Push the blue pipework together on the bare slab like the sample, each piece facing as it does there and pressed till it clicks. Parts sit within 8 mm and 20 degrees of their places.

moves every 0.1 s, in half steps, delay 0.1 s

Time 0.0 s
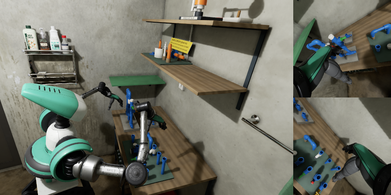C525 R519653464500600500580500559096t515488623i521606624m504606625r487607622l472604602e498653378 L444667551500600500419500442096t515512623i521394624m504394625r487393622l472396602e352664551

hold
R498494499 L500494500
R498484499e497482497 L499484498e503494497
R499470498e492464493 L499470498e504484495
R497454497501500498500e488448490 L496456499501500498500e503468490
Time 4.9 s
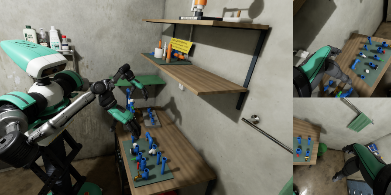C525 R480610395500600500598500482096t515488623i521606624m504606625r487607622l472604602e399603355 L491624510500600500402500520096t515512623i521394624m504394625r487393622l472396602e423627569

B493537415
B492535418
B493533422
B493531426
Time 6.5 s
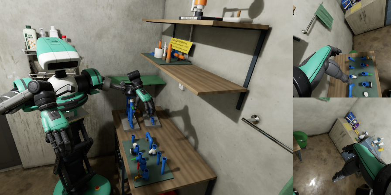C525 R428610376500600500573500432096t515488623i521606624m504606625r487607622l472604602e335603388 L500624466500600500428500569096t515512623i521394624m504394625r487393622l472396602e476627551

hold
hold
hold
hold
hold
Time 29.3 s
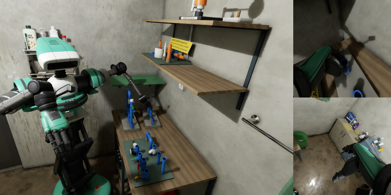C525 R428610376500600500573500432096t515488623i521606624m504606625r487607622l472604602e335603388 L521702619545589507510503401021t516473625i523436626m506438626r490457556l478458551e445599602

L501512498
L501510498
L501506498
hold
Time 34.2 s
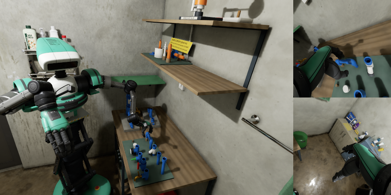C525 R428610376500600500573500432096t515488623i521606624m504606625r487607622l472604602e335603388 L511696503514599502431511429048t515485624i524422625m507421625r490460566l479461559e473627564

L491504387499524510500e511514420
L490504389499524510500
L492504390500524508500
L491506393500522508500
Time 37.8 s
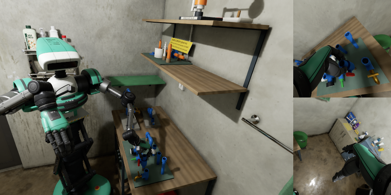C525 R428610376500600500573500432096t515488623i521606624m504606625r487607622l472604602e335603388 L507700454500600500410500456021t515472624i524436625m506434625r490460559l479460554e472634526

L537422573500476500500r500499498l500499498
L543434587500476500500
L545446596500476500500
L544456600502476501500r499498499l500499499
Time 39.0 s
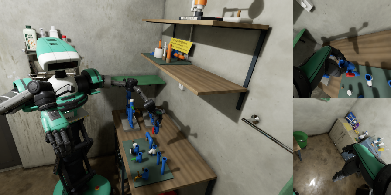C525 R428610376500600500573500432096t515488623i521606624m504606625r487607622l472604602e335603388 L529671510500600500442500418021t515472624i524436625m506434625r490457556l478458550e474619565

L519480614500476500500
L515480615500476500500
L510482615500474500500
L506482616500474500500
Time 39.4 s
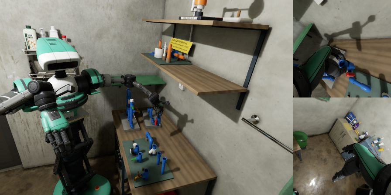C525 R428610376500600500573500432096t515488623i521606624m504606625r487607622l472604602e335603388 L533667533500600500457500410021t515472624i524436625m506434625r490457556l478458550e469615577

L503484618502476501500
L500484616502476501500
L493486617500476500500
L489484616500476500500
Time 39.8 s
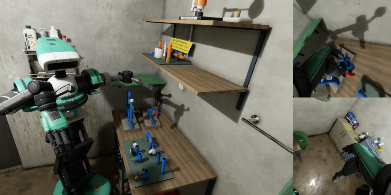C525 R428610376500600500573500432096t515488623i521606624m504606625r487607622l472604602e335603388 L534664559500600500475500403021t515472624i524436625m506434625r490457556l478458550e461609590

L485486616500476500500
L481488615502474501500
L477488616502474501500
L475490616500476500500e459486534
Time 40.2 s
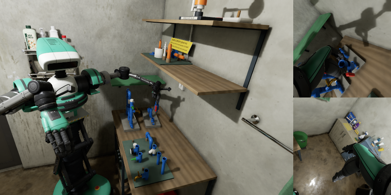C525 R428610376500600500573500432096t515488623i521606624m504606625r487607622l472604602e335603388 L531662580500600500490500400021t515472624i524436625m506434625r490457556l478458550e455604596

L471492614500476500500e458488531
L468494611501476498500
L465496608502476501500
L467498599500478500500
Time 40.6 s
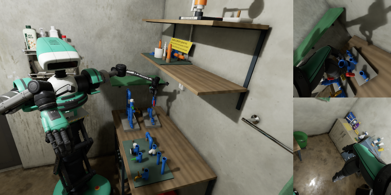C525 R428610376500600500573500432096t515488623i521606624m504606625r487607622l472604602e335603388 L526661603500600500507500400021t515472624i523436625m506434625r490457556l478458550e446601602

L472500583500482500500
L477502566502486501500
L485500544502490501500
L493500519
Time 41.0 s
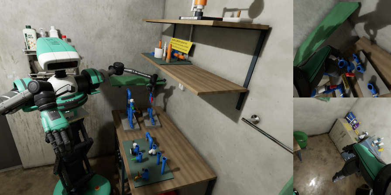C525 R428610376500600500573500432096t515488623i521606624m504606625r487607622l472604602e335603388 L520661620500600500520500402021t515472624i524436625m506434625r490457556l478458550e441599605

hold
hold
hold
hold
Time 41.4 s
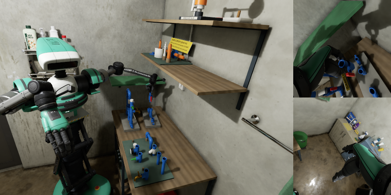C525 R428610376500600500573500432096t515488623i521606624m504606625r487607622l472604602e335603388 L519661623500600500522500403021t515472624i523436625m506434625r490457556l478458550e441599605

L500498500
L503504497
L511516491499500502500
L517534484
L518548482499498504500
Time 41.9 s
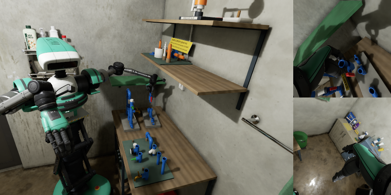C525 R428610376500600500573500432096t515488623i521606624m504606625r487607622l472604602e335603388 L520663622499600500522500403021t515472624i523436625m506434625r490457556l478458550e442599605

L515552485
L509546490
L503536497
L500526500
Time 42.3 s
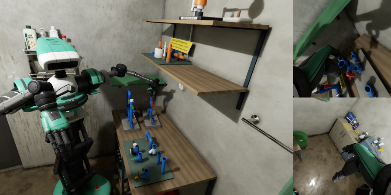C525 R428610376500600500573500432096t515488623i521606624m504606625r487607622l472604602e335603388 L523673619497600500523500403021t515472624i524436625m506434625r490457556l478458550e447602601

L500522500
L500520500
L500524500
L500526500
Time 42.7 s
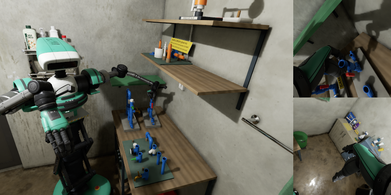C525 R428610376500600500573500432096t515488623i521606624m504606625r487607622l472604602e335603388 L523678619498600500523500403021t515472624i523436625m506434625r490457556l478458550e449603601

L500520500
L498510499
Lt501482494
hold
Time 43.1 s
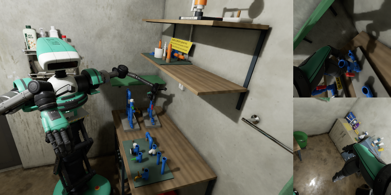C525 R428610376500600500573500432096t515488623i521606624m504606625r487607622l472604602e335603388 L523682619498600500523500403021t515472624i524436625m506434625r490457556l478458550e450604600

hold
hold
hold
L500498500500510500500
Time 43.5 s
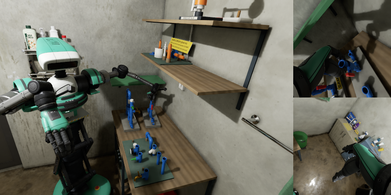C525 R428610376500600500573500432096t515488623i521606624m504606625r487607622l472604602e335603388 L523682619498600500523500403021t514472624i523437625m506435625r490457556l478458550e450604600

L500498500500520500500
L498498499500530500500
L498498499500536500500
L499498498500540500500
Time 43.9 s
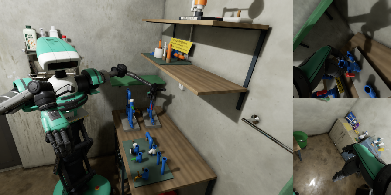C525 R428610376500600500573500432096t515488623i521606624m504606625r487607622l472604602e335603388 L523682619498600500508500400021t514472624i523437625m506435625r490457556l478458550e448602601

L499498498500540500500
L498498499500540500500
L500498500500540500500e470492516
L500498500498540499500
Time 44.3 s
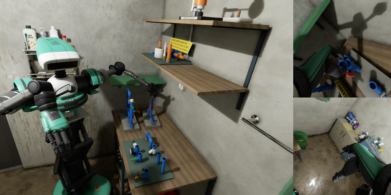C525 R428610376500600500573500432096t515488623i521606624m504606625r487607622l472604602e335603388 L523682619498600501480500402021t514472624i523437625m506435625r490457556l478458550e442599604

L499498498498538499500
L498498499500538500500
L499498498500540500500
L498498499500540500500
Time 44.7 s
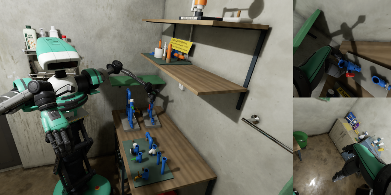C525 R428610376500600500573500432096t515488623i521606624m504606625r487607622l472604602e335603388 L523682618498600501455500411021t514472624i523437625m506435625r490457556l478458550e436597607

L498500501500540500500
L498500501500540500500
L498500499498540499500
L498500499498538499500
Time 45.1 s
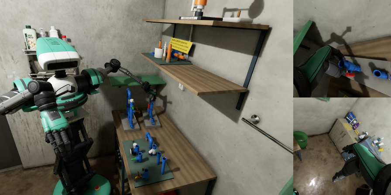C525 R428610376500600500573500432096t515488623i521606624m504606625r487607622l472604602e335603388 L523682618498600502431500427021t514472624i523437625m506435625r490457556l478458550e431594609

L500500500500540500500
L500500500500540500500
L498500499500540500500
L498500499498536499500
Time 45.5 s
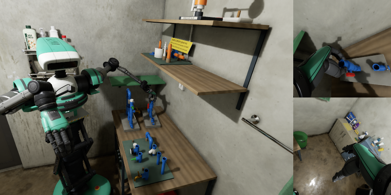C525 R428610376500600500573500432096t515488623i521606624m504606625r487607622l472604602e335603388 L523682618499600502414500449021t515472624i523437625m506435625r490457556l478458550e428592610

L498500499498532499500
L498500501500524500500
L499500502500518500500
hold
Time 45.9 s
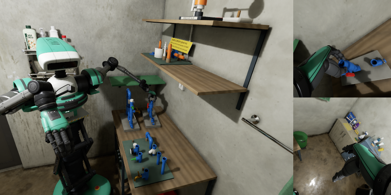C525 R428610376500600500573500432096t515488623i521606624m504606625r487607622l472604602e335603388 L522682618499600502406500467021t515472624i523437625m506435625r490457556l478458550e426591610

Lt501481495m500511495
L501500498500500500500
hold
hold
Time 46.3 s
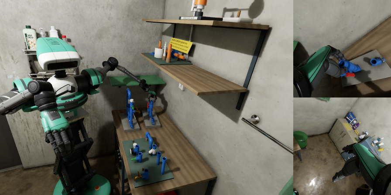C525 R428610376500600500573500432096t515488623i521606624m504606625r487607622l472604602e335603388 L523682618500600501405500470021t514473624i523437625m506435625r490457556l478458550e426591610

L500502500
L500504500
hold
L498504501
hold
L499504502
hold
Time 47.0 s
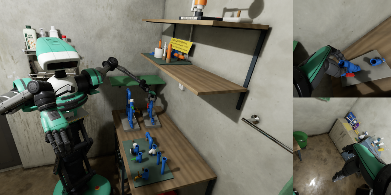C525 R428610376500600500573500432096t515488623i521606624m504606625r487607622l472604602e335603388 L522682618500600501405500470021t514473624i523437625m506435624r490457556l478458550e426591610

L500508500t503470489i498513496m499515494r500500501l500500501
L498516499t505461483i498518493m499519491
L498524501499500502500t505460482m499520491
L498530501i497519492m499520490r500500499
L498536501501502504500
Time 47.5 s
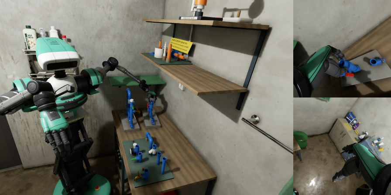C525 R427610375500600500573500432096t515488623i521606624m504606625r487607622l472604602e335603388 L522683618500600501405500470020t515471624i525438625m507435624r490457557l478458551e427591610

L498540501t505461481i496519493m499519492
L497542503e508516500
hold
L493536508500500506500
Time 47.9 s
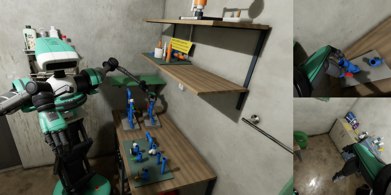C525 R427610375500600500573500432096t515488623i521606624m504606625r487607622l472604602e335603388 L523685617500600502405501470019t515470623i526437625m507434624r490457556l478458551e428592610

hold
hold
L498512501499500502500
L500496500500500500500
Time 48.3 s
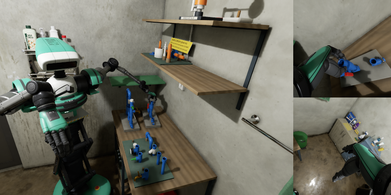C525 R427610375500600500573500432096t515488623i521606624m504606625r487607622l472604602e335603388 L523685618500600501405501470019t515470623i526437625m507434624r490457556l478458551e427593610

L500494500
hold
hold
hold
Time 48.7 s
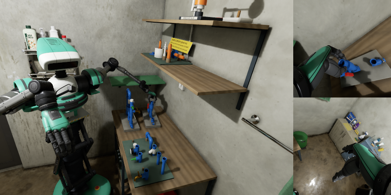C525 R428610376500600500573500432096t515488623i521606624m504606625r487607622l472604602e335603388 L523684618500600501405501470020t515471624i526437625m507435625r490457556l478458551e426592610

hold
L500500500t502479493i497510497m499511496
Lt501500500i500500501m500501500
Lt500501500i500499500m500499500
Lt500501500i500498500m500498500
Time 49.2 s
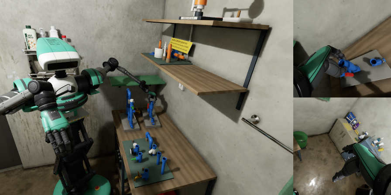C525 R428610376500600500573500432096t515488623i521606624m504606625r487607622l472604602e335603388 L523684618501600501405501470022t515472624i526436626m507434625r490457556l478458551e426592610

Lt500501499i500498499m500498499
Lt500502500i500498500m500498500
Lt500508500i499492500m500492500r500501504l501502502
Lt500512500i499487500m500487500l500501503
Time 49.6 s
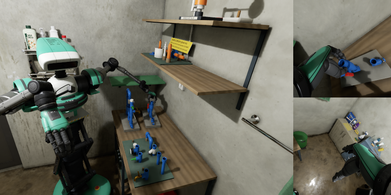C525 R428610376500600500573500432096t515488623i521606624m504606625r487607622l472604602e335603388 L523684618500600501405501470027t515474624i526434625m507431625r490457556l478458551e426592610

Lt500510500i498489500m499491500r500503504l501502505
Lm499497500r500501505l501500504
Lr500501505l500500503
L500492500t500499501i500501500m500502500r500500504l500500502
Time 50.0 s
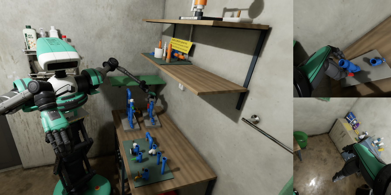C525 R428610376500600500573500432096t515488623i521606624m504606625r487607622l472604602e335603388 L523684618500600501405501470050t515486624i524421626m506420625r490460562l478460557e426592610

L500478500
L498466487i500501500l501500501
L491462466500498500500r500500501l501500501
L485476437500496500500
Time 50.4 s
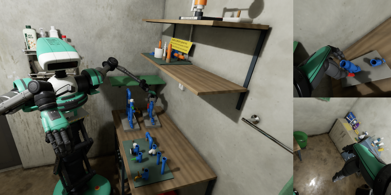C525 R428610376500600500573500432096t515488623i521606624m504606625r487607622l472604602e335603388 L523681617500600501405501470048t515485625i524422626m506422625r490460565l478460558e425591610

L479496413500496500500l500501501
L478512396500496500500e497510503
L477520391498496499500
L477524391498494499500
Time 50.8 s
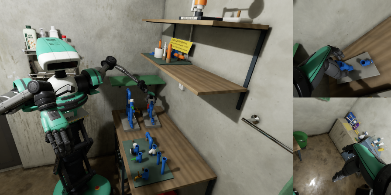C525 R428610376500600500573500432096t515488623i521606624m504606625r487607622l472604602e335603388 L519679602500600502405501467048t515485625i524422626m506422625r490460566l478461560e423589610

L477526391498494501500
L477526391499494502500
L477528393
L477528393500496500500
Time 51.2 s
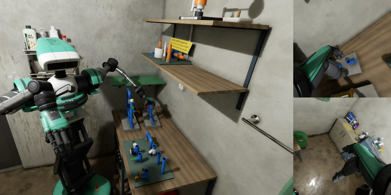C525 R428610376500600500573500432096t515488623i521606624m504606625r487607622l472604602e335603388 L514683580500600501407501463048t515485625i524422626m506422625r490460566l478461560e427594610

L477528393498494499500
L477528393
L477528393499496502500
L477528393499494502500
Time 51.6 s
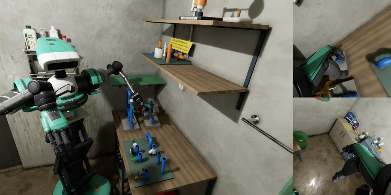C525 R428610376500600500573500432096t515488623i521606624m504606625r487607622l472604602e335603388 L510689559501600501408501460048t515485625i524422626m506422625r490460566l478461560e438599606

L477526393500494500500
L477526393500494500500
L475526393500496500500
L475526393500496500500
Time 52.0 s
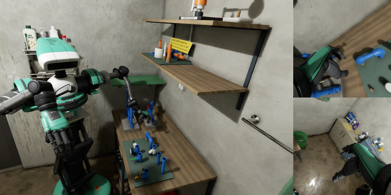C525 R428610376500600500573500432096t515488623i521606624m504606625r487607622l472604602e335603388 L505694537500600501410501457048t515485625i524422626m506422625r490460566l478461560e453607597

L477524393498496499500
L477522393498494499500e559542411
L477522393500494500500
L478520396500496500500
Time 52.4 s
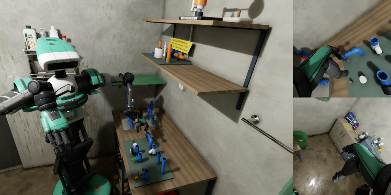C525 R428610376500600500573500432096t515488623i521606624m504606625r487607622l472604602e335603388 L500699516500600500411500454048t515485625i524422626m506422625r490460566l478461560e466617582

L478520404499496502500
L482514420
L485510437500496500500
L489506459
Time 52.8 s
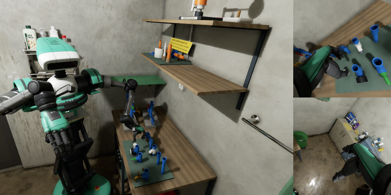C525 R428610375500600500573500432096t515488623i521606624m504606625r487607622l472604602e335603388 L496703496500600500413500451048t515485625i524422626m506422625r490460566l478461560e474624564

L495502480
L499500496
hold
hold
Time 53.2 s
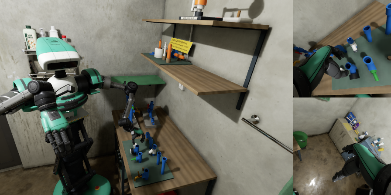C525 R428610376500600500573500432096t515488623i521606624m504606625r487607622l472604602e335603388 L495704491500600501413500450048t515485625i524422626m506422625r490460566l478461560e475626558

L499516498t500494500i500505500m500505500e502500492
L497534495
L499544496t500494500i500506500m500505500
L500544500t500495500i500506500m500505500
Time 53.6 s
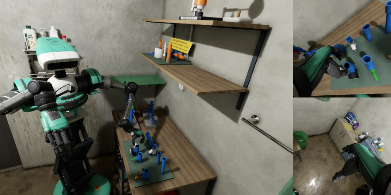C525 R428610376500600500573500432096t515488623i521606624m504606625r487607622l472604602e335603388 L494707490500600500413500450039t515480625i524426626m506426625r490460566l478461560e475627556

L500534500t500494500i500506500m500505500
L498524499t500494499i500506499m500505500
L500512500t500494499i500506500m500505500
Lt500495500i500505500m500505500
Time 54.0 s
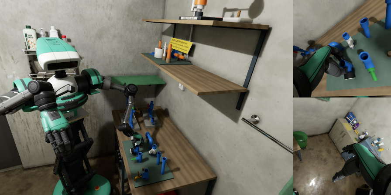C525 R428610376500600500573500432096t515488623i521606624m504606625r487607622l472604602e335603388 L494714490500600501413500450026t515474625i524433625m506432625r490460566l478461560e474630554

Lt500497500i499501500m500501500
Lt501489497i499503498m500503498r500500498l501499498
Lt502482494i498507497m500507497r500500497
Lt502481493i499509497m499509496r500500497l501500497
Lt502481494i499511497m499510496r500500497l501500497
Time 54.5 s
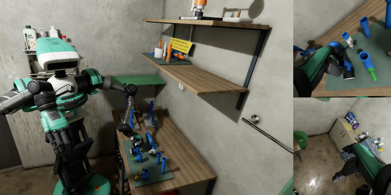C525 R428610376500600500573500432096t515488623i521606624m504606625r487607622l472604602e335603388 L494715490500600500413500450022t515471624i524434625m506434625r490460564l479460558e474630554

Lr500500497
Lm500509497r500500497l500500498
Lr500500497l500500498
hold
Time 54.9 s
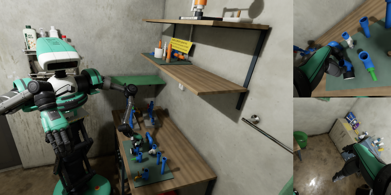C525 R428610376500600500573500432096t515488623i521606624m504606625r487607622l472604602e335603388 L494715490500600500413500450021t515471624i524435625m506434625r490460561l479460555e474630554

L500490500r500499497l500499498
L500472500
L501454511
L502440530500502500500r500499499l500499499
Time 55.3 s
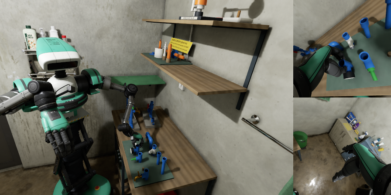C525 R428610376500600500573500432096t515488623i521606624m504606625r487607622l472604602e335603388 L494713490500600500413500450021t515471624i524435625m506434625r490460557l479460552e474630555

L502436557
L505442583499502502500
L509450598499502502500r499499499
L512454603500504500500
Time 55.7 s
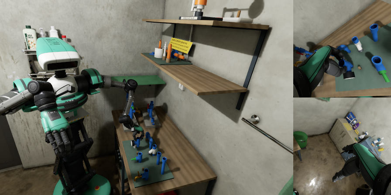C525 R428610376500600500573500432096t515488623i521606624m504606625r487607622l472604602e335603388 L495700503500600500413500451021t515471624i524435625m506434625r490459557l478459551e471620573

L514458604
L518462605500502500500
L519464606500502500500
L521464606502504501500
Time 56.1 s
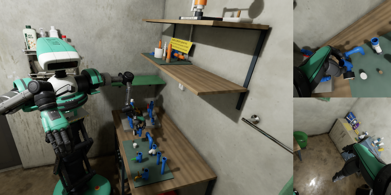C525 R428610376500600500573500432096t515488623i521606624m504606625r487607622l472604602e335603388 L498693521500600500412500453021t515471624i524435625m506434625r490458556l478459551e462613588

L525466607e418458574
L528468606500502500500e415466563
L532470605500502500500
L535472604500504500500
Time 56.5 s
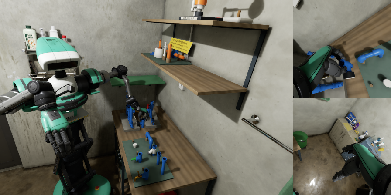C525 R428610376500600500573500432096t515488623i521606624m504606625r487607622l472604602e335603388 L503686542500600500411500455021t515471624i524435625m506434625r490458556l478459551e446604602

L539474603
L543476604500502500500
L545480603500502500500
L548482601500504500500e468488510
